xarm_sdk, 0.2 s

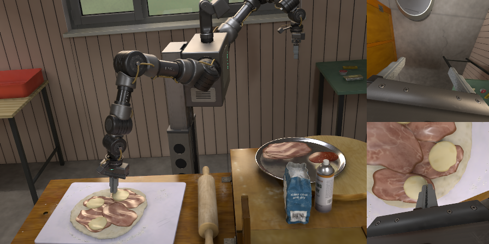R -257 -662 51, -16 -6 -99, -99 5 16, 2. L 478 296 308, 0 0 -100, 0 100 0, 110. Base. Camera 378 -1934 978, -22 88 -43, 98 20 -9
right.set_servo_cartesian([-256.5, -662.5, 51.5, 170.9, -3.9, -92.4])
right.set_gripper_position(16)
left.set_servo_cartesian([477.6, 296.1, 308.4, -179.9, 0.0, -180.0])
left.set_gripper_position(850)
base.move(0.0, 0.0, 0.0)

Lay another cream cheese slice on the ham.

right.set_servo_cartesian([-260.3, -662.1, 47.4, 170.6, -4.1, -92.4])
right.set_gripper_position(142)
left.set_servo_cartesian([478.0, 296.3, 308.1, -180.0, 0.0, -180.0])
base.move(0.1, 0.0, 0.0)
